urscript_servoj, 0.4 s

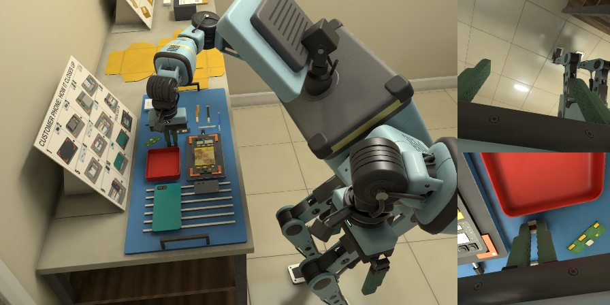R joints 142 46 -107 107 -80 83 -22, 512 -230 841, 0 0 -100, 98 -18 0, 10. L joints 70 126 -4 121 134 -102 24, 279 425 1067, 0 0 -100, 0 -100 0, 110. Torso joints 283. Base. Camera 557 736 1662, -17 -72 -68, -96 27 -4
servoj([2.4739, 0.8103, -1.8615, 1.8673, -1.3983, 1.4452, -0.3782]) # right
rq_move(232) # right
servoj([1.2199, 2.1909, -0.0677, 2.1201, 2.3405, -1.7755, 0.4102]) # left
rq_move(0) # left
set_torso([0.283])
set_base([0.000, 0.000, 0.0000])

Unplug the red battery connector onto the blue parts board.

rq_move(197) # right
set_base([0.000, 0.000, -0.0001])
